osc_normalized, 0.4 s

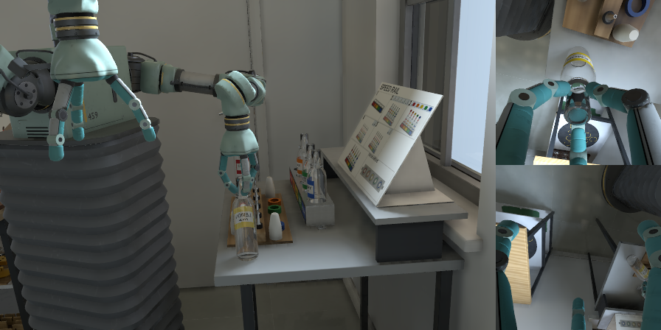R 378 -359 400, 0 0 -100, 0 100 0, 142, tips 0 -82 147, 71 41 147, -71 41 147. L 458 32 189, 0 0 -100, 41 91 0, 22, tips 0 18 146, 17 -9 146, -16 -10 146. Base. Camera 828 -875 516, -35 90 -27, 94 34 -7

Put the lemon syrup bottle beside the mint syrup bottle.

[0.000, -0.002, -0.001, 0.000, 0.000, 0.000, -1.00, 0.000, 0.000, 0.000, 0.000, 0.000, 0.000, 0.000, 0.000, 0.000, -0.108, 0.176, 0.388, 0.003, 0.004, 0.203, 0.91, 0.000, -0.019, -0.012, -0.025, 0.010, -0.017, 0.019, 0.011, -0.015, 0.000, 0.000, 0.000]
